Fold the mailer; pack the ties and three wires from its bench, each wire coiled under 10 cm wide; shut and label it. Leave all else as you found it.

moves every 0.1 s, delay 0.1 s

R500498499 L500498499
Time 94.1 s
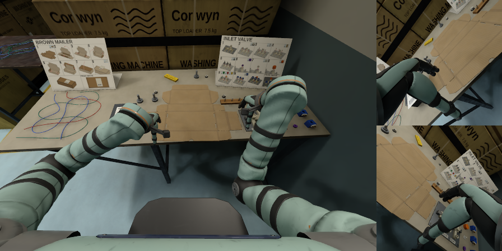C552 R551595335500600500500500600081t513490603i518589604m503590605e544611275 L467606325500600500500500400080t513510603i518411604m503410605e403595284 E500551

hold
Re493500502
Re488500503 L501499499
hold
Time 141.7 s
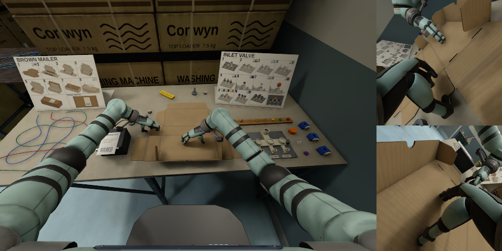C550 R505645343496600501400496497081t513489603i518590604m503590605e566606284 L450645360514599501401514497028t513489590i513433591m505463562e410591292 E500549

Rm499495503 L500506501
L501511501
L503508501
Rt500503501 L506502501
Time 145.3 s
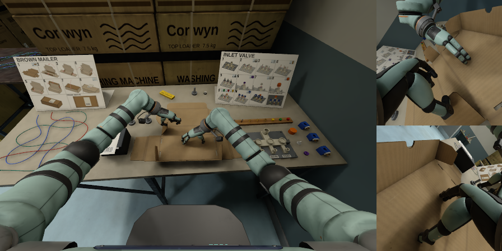C550 R505644343497600501400497497081t514492603i518590604m504590605e566606285 L477631361514599501401514497029t513489591i513433591m505463562e418590297 E500549

hold
Rm499495502
hold
hold
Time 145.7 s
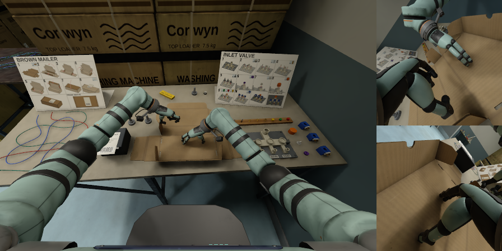C550 R505644343497600501400497497081t513493603i518590604m504590605e566606285 L476629361514599501401514497028t513489591i513433591m505463562e417589297 E500549

hold
Rt499502500
hold
hold
hold
Rm499495503
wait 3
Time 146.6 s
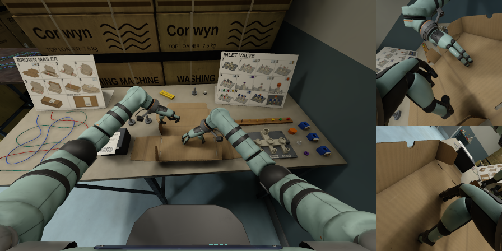C550 R505644343497600501400497497081t513493602i518590604m503590605e566606285 L476629361514599501401514497028t513489591i513433591m505463562e417589297 E500549

Rm499494502
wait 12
Rm500494502
hold
Rm500493503
hold
hold
hold
hold
hold
hold
hold
R500503499
R498496496
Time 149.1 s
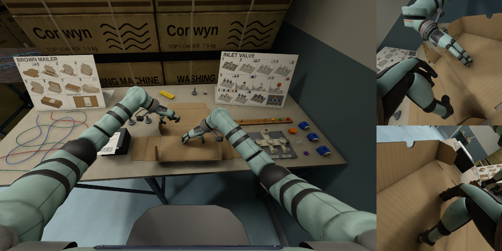C550 R505644343497600501400497497081t513493602i518590604m503590605e566606285 L476629361514599501401514497028t513489591i513433591m505463562e417589297 E500549

R491495481500503497500t500498501
R485496465500505498500t500496501m500496500
R487497464500504499500
R492498472t500498500m500502499
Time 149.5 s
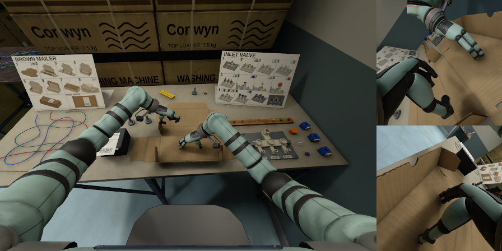C551 R500643332499600501400499502081t512491603i518590604m503583607e568609278 L476629360514599501401514497028t513489591i513433591m505463562e417589295 E500549

R494500478m500505498
R494501481m500506498
R497501486
R500500491
